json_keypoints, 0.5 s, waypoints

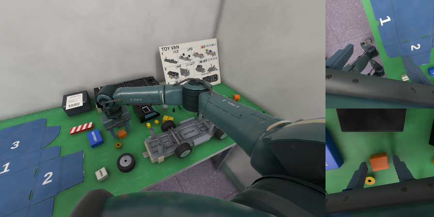R 519 -18 26, 0 0 -100, 20 -98 0, 56. L 299 377 197, -1 1 -100, 87 -49 -1, 110. Base. Head -25 43. Camera 105 -35 516, 67 -31 -68, -42 -91 0
{"right": {"points": [519.0, -17.2, 146.4, 511.2, 19.8, 26.3, 526.7, -55.1, 26.6]}, "left": {"points": [299.5, 376.6, 317.5, 355.0, 345.3, 196.8, 242.0, 409.6, 198.2]}, "base": [0.0, 0.0, 0.000], "head": [-0.436, 0.747]}

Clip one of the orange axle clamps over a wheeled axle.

{"right": {"points": [519.6, -17.4, 144.4, 515.5, 0.3, 24.4, 522.4, -35.6, 24.5]}, "left": {"points": [299.4, 377.4, 318.8, 354.7, 345.0, 198.3, 242.0, 409.8, 199.3]}, "base": [-0.3, 0.1, 0.000]}
